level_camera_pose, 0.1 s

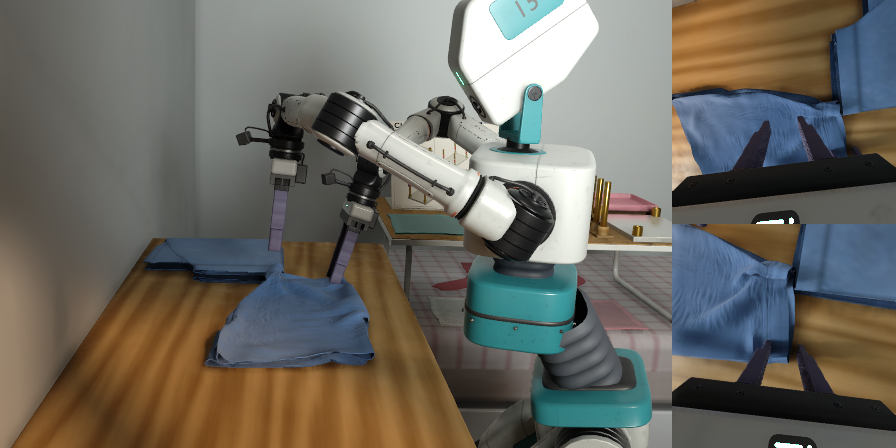R 17 490 1692, -29 95 -10, -11 7 99, 47. L -103 387 1549, -8 99 -9, -5 9 99, 50. Base. Camera 1288, 1 22 98, 100 -4 0
R504622673471595490489507599047 L474597637492599491495509599050 B500500500

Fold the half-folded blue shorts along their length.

R504623672471595490489507599035
